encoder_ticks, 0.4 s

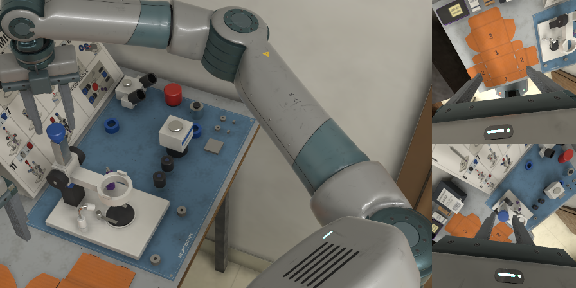R joints 96 33 -82 73 91 -102 85, 724 -254 1064, 0 0 -100, -70 -71 0, 48. L joints 97 18 -78 95 -82 104 -102, 589 32 1092, 0 0 -100, 0 -100 0, 128. Torso joints 696. Base. Camera 31 258 1969, 35 -54 -77, -84 -55 0
3138,2418,1120,2875,3085,885,3018,48,3155,2258,1159,3125,1116,3226,886,128,696,0,0,2048

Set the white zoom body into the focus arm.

3146,2532,1138,2969,3074,872,2840,69,3155,2258,1159,3124,1116,3226,885,128,695,0,0,2048
